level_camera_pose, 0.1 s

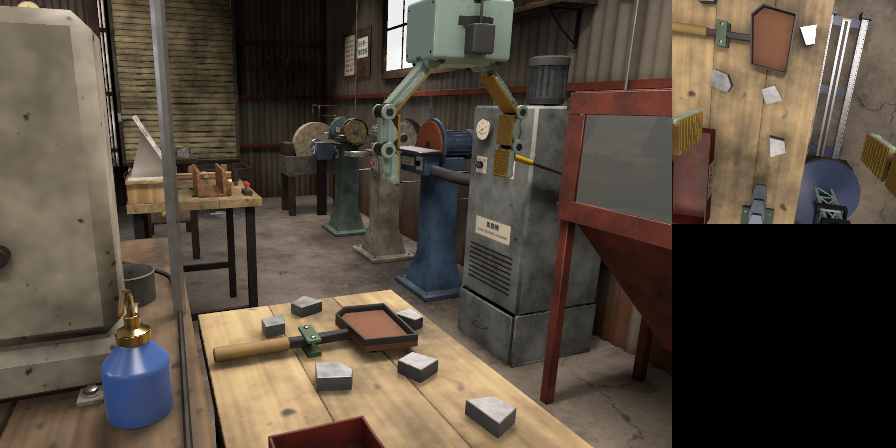R 165 103 708, 0 100 0, 94 0 34, 176. Base. Camera 413, 0 23 97, 100 -1 0
R541526427500600500594500534176 B500500500

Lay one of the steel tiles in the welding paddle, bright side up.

R541526427500600500595500531176
